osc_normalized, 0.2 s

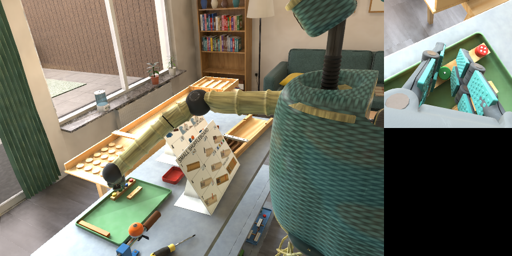R 942 113 54, 50 -44 -75, -65 -76 0, 21. Base. Camera -88 845 928, 53 -72 -44, -82 -56 -8

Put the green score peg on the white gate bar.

[0.002, -0.001, 0.011, 0.000, 0.000, 0.000, 1.00, 0.000, 0.000, 0.000]
